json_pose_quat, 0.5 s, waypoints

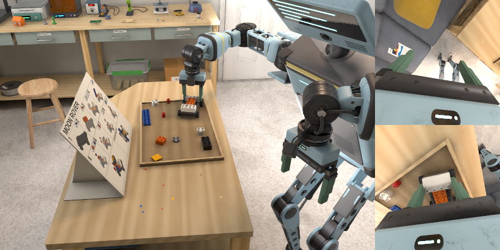R 336 -542 877, 1 1 -100, -76 65 0, 63. L 496 284 1079, 0 0 -100, 0 -100 0, 110. Camera 1013 702 1628, -39 -75 -54, -88 47 -2
{"right": {"position": [0.336, -0.542, 0.877], "rotation": [0.005, -0.418, 0.909, 0.001], "gripper": 0.063}, "left": {"position": [0.496, 0.284, 1.079], "rotation": [0.001, 1.000, 0.000, 0.000], "gripper": 0.110}}

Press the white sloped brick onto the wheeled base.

{"right": {"position": [0.335, -0.544, 0.878], "rotation": [0.003, -0.416, 0.909, 0.001], "gripper": 0.053}, "left": {"position": [0.497, 0.283, 1.080], "rotation": [0.000, 1.000, 0.001, 0.000]}}
